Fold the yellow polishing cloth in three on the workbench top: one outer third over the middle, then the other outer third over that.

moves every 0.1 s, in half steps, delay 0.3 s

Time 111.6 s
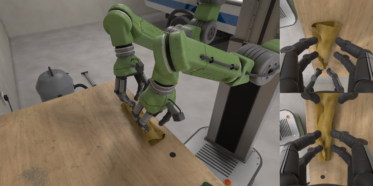C535 R495605385516595473415499447018t518483646i518517646m482517646r482484646e538578449 L507607363484596524414499448035t518525646i518475646m482475647r482525647e583571382

R510530495t500507498i500491497m500491497r500508497 L503530502
R507528497t500494503i500510504m500507503r500491504 L503522502
R504526500r500492503 L503518502
R503522502i500508503 L503514499
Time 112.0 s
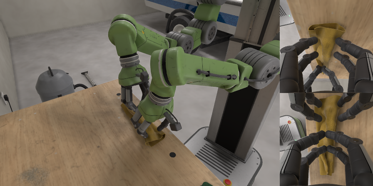C535 R500611380518594471414500449000t518491644i518505643m482507643r482494643e540582448 L506615364485595526414500449035t518525646i518475646m482475647r482525647e583574382

R500516507
R497508512 L503504499
R495504516
R492502516
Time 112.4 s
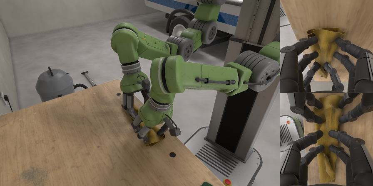C535 R500616380518594471414500449011t518486647i518513646m482513646r482487646e541586448 L506619364484595526414500449035t518525646i518475646m482475647r482525647e584577382

R491500518
R491498518
R491498518
R491498518
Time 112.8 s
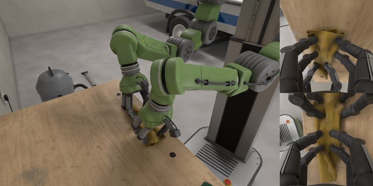C535 R499618383517594471414500449012t518486647i518514647m482514646r482486647e541587450 L506620364484595526414500449035t518525646i518475646m482475647r482525647e584577382

R490498520
R490498520
R490498520
R490498520
